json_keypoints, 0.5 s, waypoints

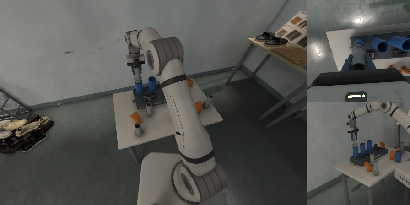R 652 310 244, -1 0 -100, 33 -95 -1, 36. Base. Camera -1 155 753, 62 4 -79, 6 -100 0
{"arm": {"points": [653.1, 309.8, 363.8, 642.9, 336.6, 243.9, 661.2, 283.6, 243.7]}, "base": [0.0, 0.0, 0.000]}

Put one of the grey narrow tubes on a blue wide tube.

{"arm": {"points": [653.3, 309.8, 355.7, 652.3, 332.7, 235.7, 652.0, 286.6, 235.8]}, "base": [0.1, 0.0, 0.000]}
